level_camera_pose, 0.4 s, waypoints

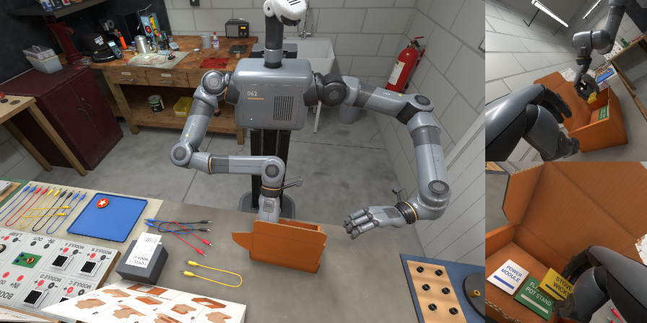R 66 734 407, 0 100 1, -23 1 -97, 35, tips 17 19 123, 26 70 124, 6 70 125, -14 43 56. L 325 686 378, -58 81 -10, 79 59 15, 35, tips 17 -21 123, 26 -72 124, 6 -73 124, -15 -73 121. Base. Camera 831, -3 70 71, 100 4 0
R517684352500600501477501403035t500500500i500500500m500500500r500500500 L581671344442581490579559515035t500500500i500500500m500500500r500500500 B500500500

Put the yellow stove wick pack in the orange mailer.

R519700351501600501476501403020t501516497i499492498m500492498 Lr500499500
